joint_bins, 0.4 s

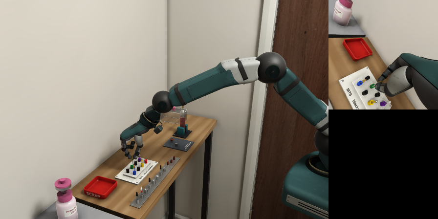R joints -36 38 79 27 0, 602 419 70, 0 0 -100, 80 60 0, 0, tips 15 37 124, 16 56 125, 6 44 69. Torso joints 475. Camera -141 1071 661, 62 -69 -39, -74 -67 0

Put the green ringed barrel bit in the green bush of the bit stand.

129 131 124 129 127 0 128 128 128 128 128 128 128 128 128 128
